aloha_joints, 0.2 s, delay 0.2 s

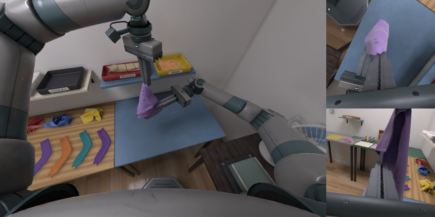R joints 54 34 -65 98 139 -62 -79, 481 34 376, -44 89 -13, 89 45 -1, 2. L joints 104 26 -81 111 108 -100 -129, 504 67 511, 0 1 -100, 60 80 0, 2. Torso joints 868. Base. Head 0 52. Camera 132 0 806, 62 0 -79, 0 -100 0
[1.821, 0.445, -1.409, 1.944, 1.879, -1.740, -2.245, 0.01, 0.935, 0.598, -1.133, 1.713, 2.424, -1.088, -1.372, 0.02, 0.868, 0.000, 0.000, 0.000, -0.001, 0.902]

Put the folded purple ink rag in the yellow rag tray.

[1.812, 0.457, -1.428, 1.947, 1.868, -1.725, -2.138, 0.00, 1.137, 0.707, -1.212, 1.815, 2.292, -1.102, -1.172, 0.00, 0.869, 0.000, 0.000, 0.000, -0.001, 0.901]
